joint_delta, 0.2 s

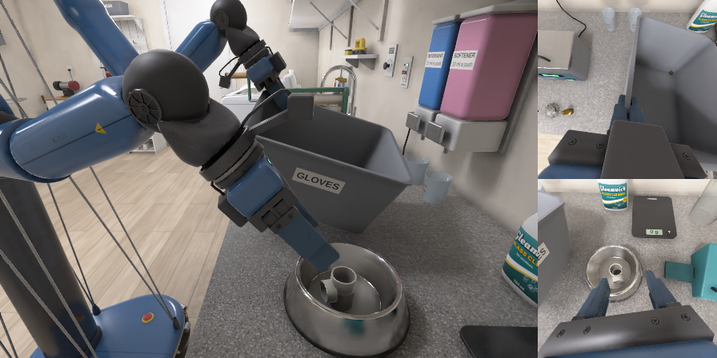R joints 16 23 87 12 -72 151, 694 -340 154, 64 3 -76, 19 -98 11, 63. L joints -22 32 93 -15 -93 9, 673 36 246, 56 5 -83, -10 -99 -13, 8. Torso joints 816. Camera 659 -600 352, -5 91 -42, 100 5 -2

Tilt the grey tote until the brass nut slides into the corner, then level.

R500499501500500500500 L509408564521595533492
